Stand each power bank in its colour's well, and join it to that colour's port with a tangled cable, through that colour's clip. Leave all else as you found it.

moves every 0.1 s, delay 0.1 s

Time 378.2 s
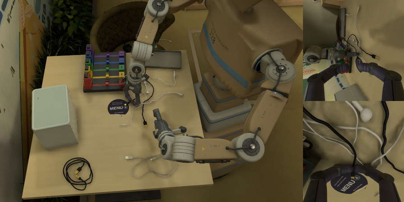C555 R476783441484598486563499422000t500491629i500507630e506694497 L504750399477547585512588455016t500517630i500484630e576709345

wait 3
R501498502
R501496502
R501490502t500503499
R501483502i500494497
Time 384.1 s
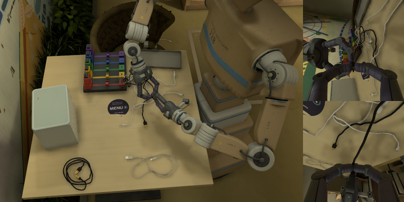C555 R501758430536583458575502567000t500492631i500506631e500680511 L504756427439526575527596489001t500509629i500491630e597739352

Rt500514490 Li500532470
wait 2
Rt500512491i500482487
Rt500504494i500493493
Rt500495498i500505498
Rt500492500i500510500
Rt500492500i500511501
Rt500495501i500507502
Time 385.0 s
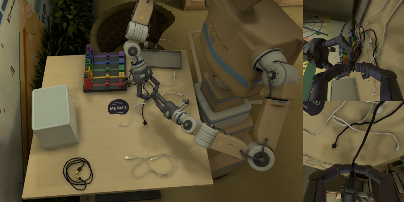C555 R501758430536583458575502567001t500489629i500507629e500680511 L504756427439526575527596489001t500509630i500491630e597739352

Rt500499500
hold
R500497503
R498493504
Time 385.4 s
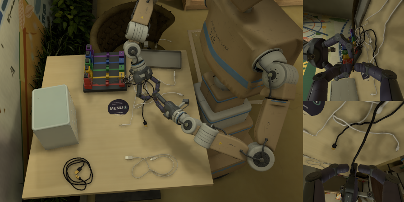C555 R501758430536583458575502567016t500483630i500516631e500680511 L504756427439526575527596489001t500509630i500491630e597739352

R497490506
R496489506
R497491505
hold
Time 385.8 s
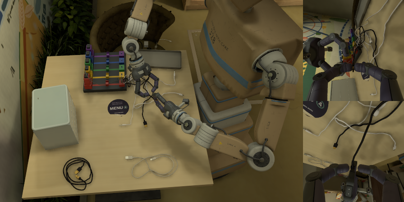C555 R500754432536583457575502567016t500484630i500516631e500678512 L504756427439526575527596489001t500509630i500491630e597739352

hold
hold
Rt500498502i500502502
Rt500486512i500514511
Rt500467517i500535517
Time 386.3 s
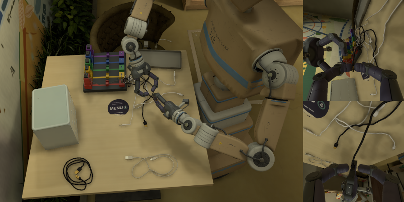C555 R499754432536583458575502567019t500482632i500517632e500677513 L504756427439526575527596489001t500509630i500491630e597739352

Rt500452513i500547513
Rt500461505i500542505
Rt500474498i500527498
Ri500512498
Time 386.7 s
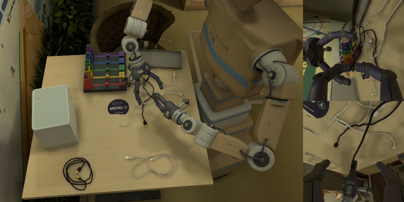C555 R499754432536583458575502567117t500433648i500567648e500677513 L504756427439526575527596489001t500509630i500491630e597739352

hold
hold
hold
Rt500510501i500483500
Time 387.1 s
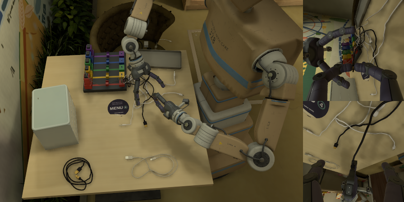C555 R499754432536583458575502567126t500426646i500574647e500677513 L504756427439526575527596489001t500509630i500491630e597739352

Rt500523505i500470503
Rt500538506i500451501
Rt500536503i500459498
Rt500526499
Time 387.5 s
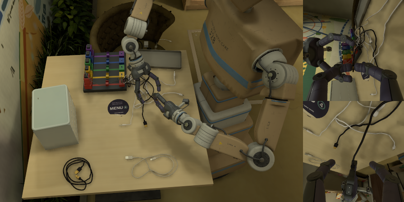C555 R499754432536583458575502567065t500455652i500537650e500677513 L504756427439526575527596489001t500509630i500491630e597739352

Rt500516497
Rt500512495
Ri500499500
hold
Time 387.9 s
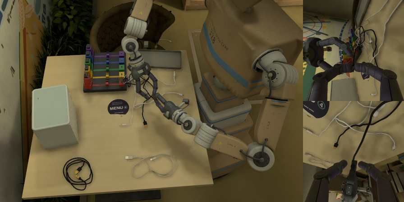C555 R499754432536583458575502567024t500477649i500518646e500677513 L504756427439526575527596489001t500509630i500491630e597739352

hold
R503499499503500498500t500501500i500499500
R506499495506500497500
R509500491508501496500
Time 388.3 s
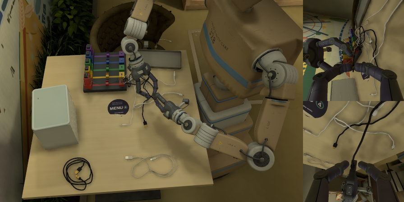C555 R500754431538584460575498567019t500482646i500518647e500677511 L504756427439526575527596489001t500509630i500491630e597739352

R509500491508501495500
R507501494506500496500
R505501497
R503501500501500500500 L500498502
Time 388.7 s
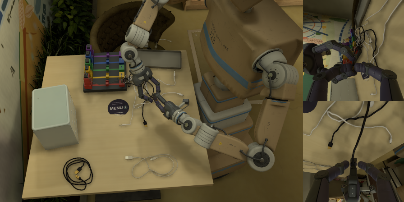C555 R503754427543585468574487566018t500482646i500517647e506679500 L504756427439526575527596489001t500509630i500491630e597739352

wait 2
Lt500479483i500533469
Rt500505500i500495500
R502498502499500499500
Rt500505500i500495500
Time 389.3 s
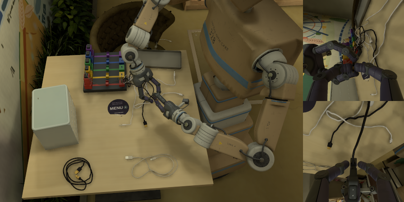C555 R503755427543585469575487565016t500483646i500517647e506679499 L503756427439526575527596489001t500509630i500492630e597739352

Rt500501500i500495500
Ri500495500
Ri500495500
Rt500502499i500498499
Rt500517492i500478488
Rt500531482i500460471
Rt500540472i500450455
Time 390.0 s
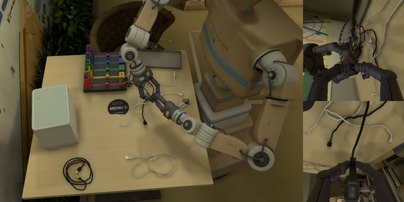C555 R503755427543584468574486565005t500487646i500510646e506679499 L503756427439526575527596489001t500509630i500492631e597739352

Rt500538473i500451456
Lt500483487i500527477
Lt500494496i500511494
Lt500501500i500499500
Lt500503500i500497500
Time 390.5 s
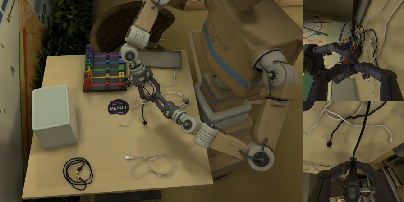C555 R503755427543584468574486565004t500489645i500510646e506680499 L503756427439526575527596489001t500509630i500492631e597739352

Lt500505500i500495500
Lt500509500i500491500
Lt500509500i500491500
Lt500503500i500495500
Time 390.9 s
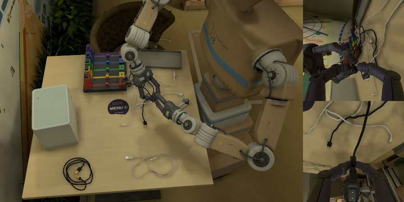C555 R503755427543584468574486565004t500489645i500510646e506679499 L503756427439526575527596489015t500517630i500485631e597739352

Rt500535475 Li500499500
Li500501500
hold
L502498500i500501500
L504498498
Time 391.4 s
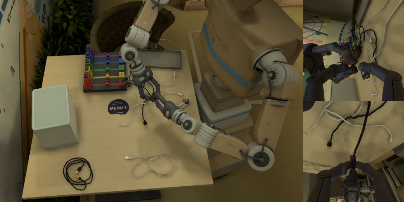C555 R503755427543584468574486565004t500489645i500510646e506679499 L504756427439526575527596489019t500518630i500482631e597739352

R500499503 L508496493
R498500505 L512493487
R495499508499502500500 L510491484503499497500
R492498510498506501500 L503490485506499492500
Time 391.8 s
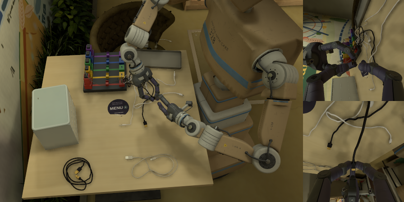C555 R503755428543584468575487565004t500489645i500510646e506680500 L507754422439526575528595489019t500518630i500483631e601737349

R489494512496512501500 L488491492510498486500
R487489512494519501500 L474493499515496480500
R486484511491525501500e480500553 L467497507518496476500
R486480509490529502500 L465502512519495473500
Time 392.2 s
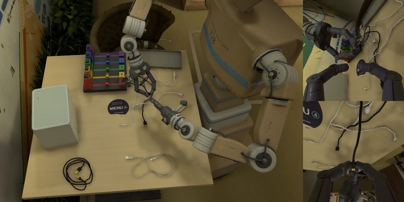C555 R497752432533582453588492547004t500489645i500510646e499679513 L500752420442527577551586508019t500518630i500483631e596735349

R486477508489531502500 L465507516518494472500
R485477509489532502500 L466512519518494472500
R483480512491531502500 L467514521517494472500
R480482515493532502500 L467514521517494472500
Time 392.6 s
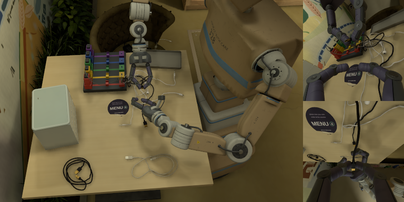C555 R489743436503574432600500503004t500489645i500510646e495680535 L485756427449529581579552532019t500518630i500483631e578736359

R477483519494533502500 L468513520516494473500
R476483522495532502500 L472513518513494475500
R475485523496533501500e503485501 L479510513509495480500
R475488524497533501500 L486506508506497487500
